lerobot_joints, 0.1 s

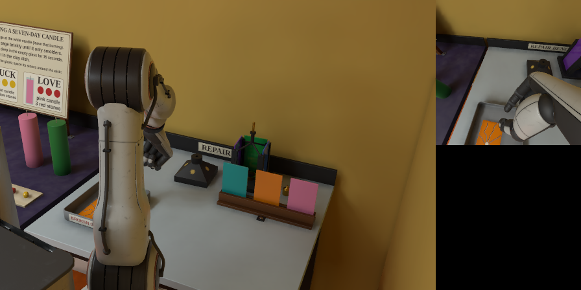R joints -30 3 118 10 40 20, 471 354 991, -35 47 -81, 92 0 -39, 6, tips 21 47 176, 22 86 178, 9 61 105, -14 57 94, -31 55 84. Torso joints 488. Base. Camera -410 -451 1667, 77 44 -45, 51 -86 4
{"j1.pos": -29.7, "j2.pos": 3.3, "j3.pos": 118.3, "j4.pos": 9.7, "j5.pos": 39.7, "j6.pos": 19.6, "grip.pos": 4, "thumb_x.pos": 21.3, "thumb_y.pos": 46.7, "thumb_z.pos": 176.5, "index_x.pos": 22.2, "index_y.pos": 86.3, "index_z.pos": 178.0, "middle_x.pos": 9.3, "middle_y.pos": 61.2, "middle_z.pos": 105.1, "ring_x.pos": -14.0, "ring_y.pos": 57.3, "ring_z.pos": 93.5, "little_x.pos": -30.6, "little_y.pos": 55.3, "little_z.pos": 84.5, "t1.pos": 487.8, "forward.pos": 0.0, "left.pos": 0.0, "turn_left.pos": 0.0}

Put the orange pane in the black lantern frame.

{"j1.pos": -23.7, "j2.pos": 0.7, "j3.pos": 118.7, "j4.pos": 11.9, "j5.pos": 42.1, "j6.pos": 10.7, "grip.pos": 4, "thumb_x.pos": 21.0, "thumb_y.pos": 46.4, "thumb_z.pos": 176.7, "index_x.pos": 22.1, "index_y.pos": 86.1, "index_z.pos": 178.0, "middle_x.pos": 9.2, "middle_y.pos": 61.1, "middle_z.pos": 104.9, "ring_x.pos": -14.0, "ring_y.pos": 57.3, "ring_z.pos": 93.5, "little_x.pos": -30.4, "little_y.pos": 55.6, "little_z.pos": 84.5, "t1.pos": 487.8, "forward.pos": 0.0, "left.pos": 0.0, "turn_left.pos": 0.0}
